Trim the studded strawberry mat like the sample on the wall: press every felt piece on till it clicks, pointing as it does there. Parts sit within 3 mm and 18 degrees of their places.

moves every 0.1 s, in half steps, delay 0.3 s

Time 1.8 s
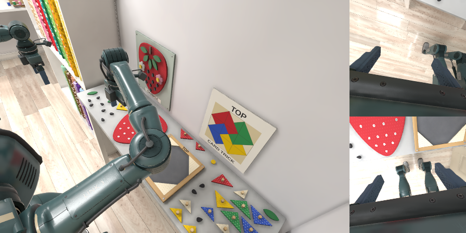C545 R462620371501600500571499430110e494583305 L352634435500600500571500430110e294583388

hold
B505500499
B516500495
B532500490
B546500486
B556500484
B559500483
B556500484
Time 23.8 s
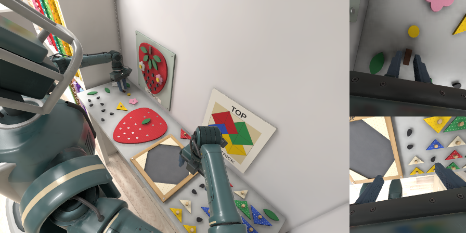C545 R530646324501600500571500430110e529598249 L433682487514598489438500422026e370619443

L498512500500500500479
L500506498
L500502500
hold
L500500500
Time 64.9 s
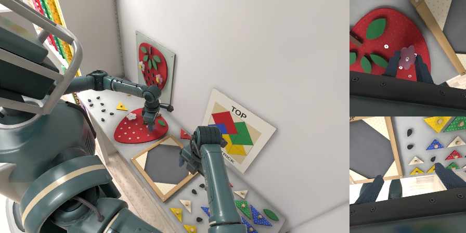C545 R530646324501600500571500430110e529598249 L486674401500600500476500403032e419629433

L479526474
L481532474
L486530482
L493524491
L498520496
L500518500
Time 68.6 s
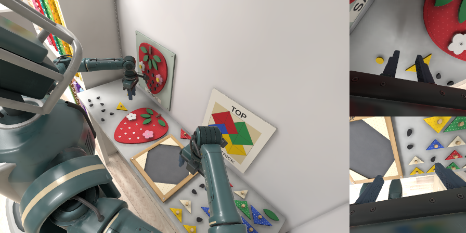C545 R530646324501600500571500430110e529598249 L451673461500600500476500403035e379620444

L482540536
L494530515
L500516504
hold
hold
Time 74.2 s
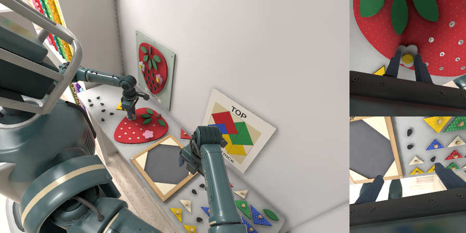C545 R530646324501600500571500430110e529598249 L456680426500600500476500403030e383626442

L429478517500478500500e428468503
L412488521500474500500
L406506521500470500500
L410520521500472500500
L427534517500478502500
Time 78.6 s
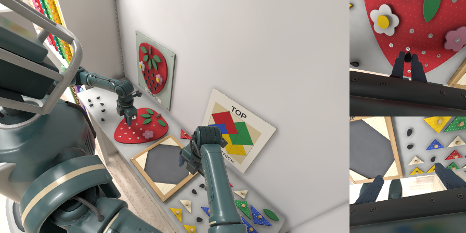C545 R530646324501600500571500430110e529598249 L456674406500600500565500424015e390630441

L500526500
L500520502
L500518500
L500522500
L500522500
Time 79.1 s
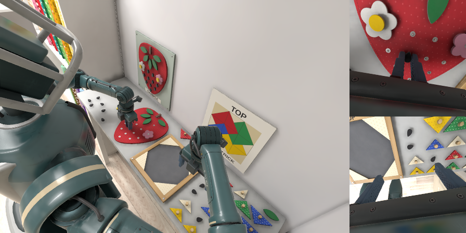C545 R530646324501600500571500430110e529598249 L455683406500600500565500424014e388633440

L500520500
L500510500
L500502500500500502510
L500500500500500502508
L500498500500500500500
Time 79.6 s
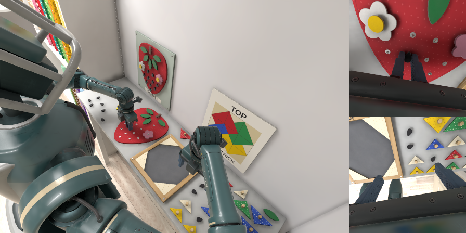C545 R530646323501600500571500430110e529598249 L455683406501600500565500424015e388633439

hold
L500498500
hold
hold
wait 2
L500486500
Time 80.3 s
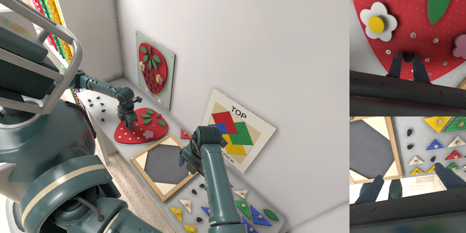C545 R530646324501600500571500430110e529598249 L455683406500600500565500424023e388633440

L496472502
L482458518500496500500
L462452539500492500500
L437462564500488500500
L419480582500484500505
L408494594500482500500
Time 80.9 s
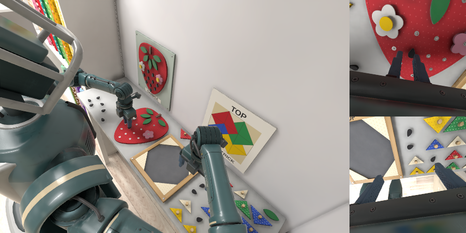C545 R530646324501600500571500430110e529598249 L453676409500600500566500425023e387631441

L408498594500482500500
L408500594500482500500
L410500591500482500500
L408500594500482500500
L408500592500484500500
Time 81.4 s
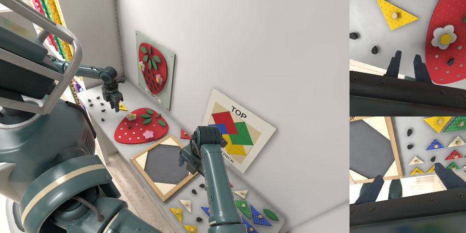C545 R530646324501600500571500430110e529598249 L432672431500600500576500435028e360619441

L408506592500484502500
L414514587500484500500
L428528573500486500500
L448538553500488500500
L471540530
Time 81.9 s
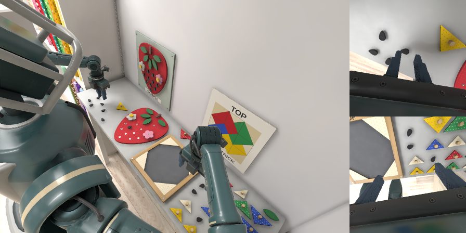C545 R530646324501600500571500430110e529598249 L408673455500600500585500448028e339604432

L488530514
L497518504
hold
hold
hold
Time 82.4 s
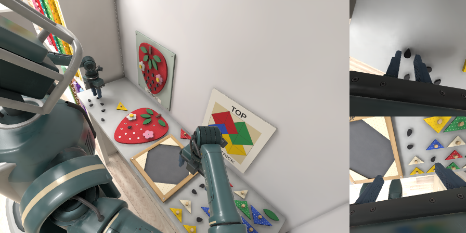C545 R530646324501600500571500430110e529598249 L398682465500600500589499454028e336601430

hold
L500510498500498500496
L500520498500496500500
L500520498
L500512500500500500488
hold
L500502500
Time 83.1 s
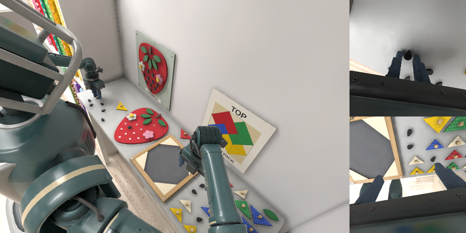C545 R530646324501600500571500430110e529598249 L398684465500600500589500455024e337602431

hold
L500500500
L500490500
L502476498
L515452488500502500500
L535440474500506500500
L563448452500510500500
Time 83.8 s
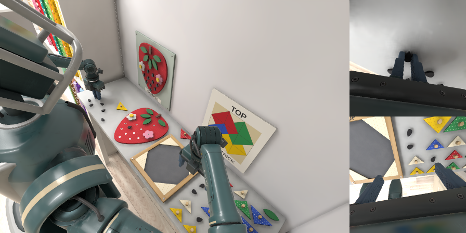C545 R530646324501600500571500430110e529598249 L398685465500600500589500455015e337602431

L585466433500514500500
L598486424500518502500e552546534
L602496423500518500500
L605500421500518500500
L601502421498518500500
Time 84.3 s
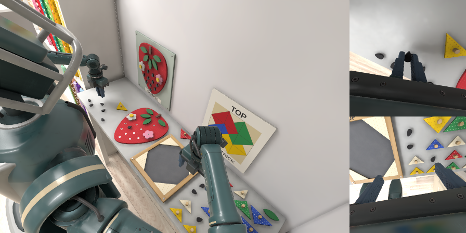C545 R530646324501600500571500430110e529598249 L410673456500600500586500449015e340604433

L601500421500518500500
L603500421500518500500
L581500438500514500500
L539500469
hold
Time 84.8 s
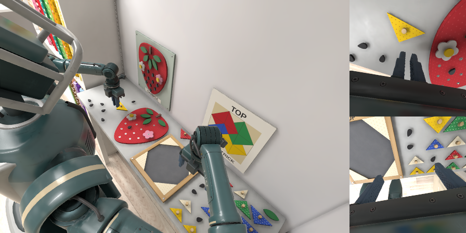C545 R530646324501600500571499430110e529598249 L436672435500600500577500436012e362619441

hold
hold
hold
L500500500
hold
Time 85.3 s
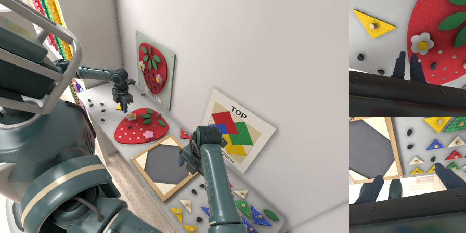C545 R530646324501600500571500430110e529598249 L447672427500600500572500431012e374624443

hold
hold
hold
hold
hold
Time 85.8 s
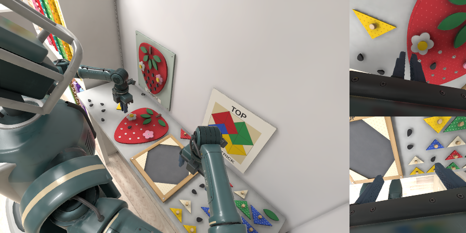C545 R530646324501600500571500430110e529598249 L447672427500600500572500431012e374624443

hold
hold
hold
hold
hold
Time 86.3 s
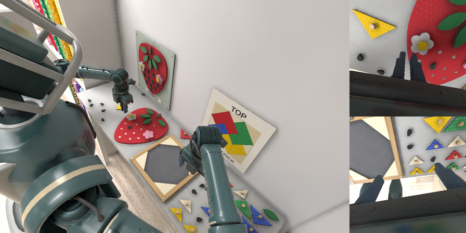C545 R530646324501600500571500430110e529598249 L447672427500600500572500431012e374624443

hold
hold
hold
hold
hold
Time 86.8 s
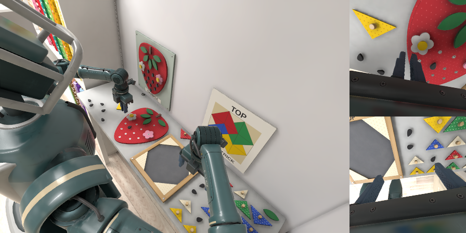C545 R530646324501600500571500430110e529598249 L447672427500600500572500431012e374624443

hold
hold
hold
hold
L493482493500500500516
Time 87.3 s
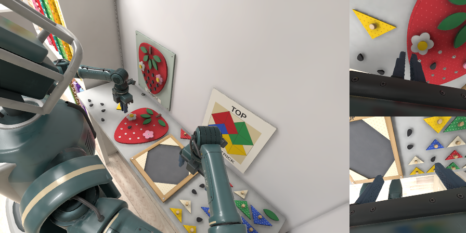C545 R530646324501600500571500430110e529598249 L447672427500600500572500431012e374624443

L486462486
L477436477
L470420469
L470422469
L475438475e493468507
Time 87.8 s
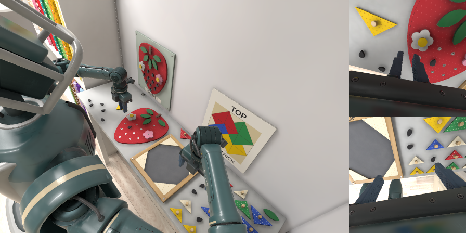C545 R530646324501600500571500430110e529598249 L445669426500600500572500431025e373623443

L484458484e495468507
L489472489e497474504
L495486495
hold
hold
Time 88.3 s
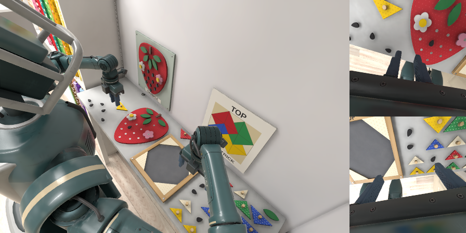C545 R530646324501600500571500430110e529598249 L439652419500600500572500431028e371615444

hold
L509504523503502496479
L520508548507502491500
L534524579512504486500
L542540602516504484500
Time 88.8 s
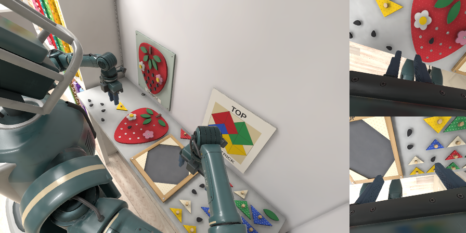C545 R530646324501600500571500430110e529598249 L438650419500600500572500431028e371614445

L546556611518504482500
L546562611520504481500
L545564609520506481500
L547558609518506482500
L550550613520506480500e510514499
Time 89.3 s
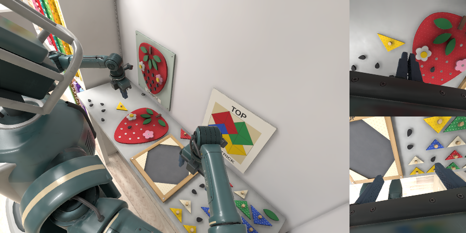C545 R530646324501600500571500430110e529598249 L448659442513598512570499429004e367615444

L550540615519504478500
L542536598516504482500
L531538575512504486500
L519534544509502491500
L511526521
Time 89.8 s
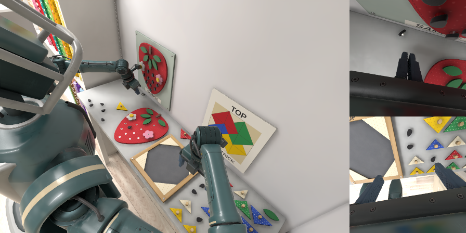C545 R530646324501600500571500430110e529598249 L460673471530592527567500426004e369620443

L505514505
L502506500502500498500
hold
L500500500
L500500502
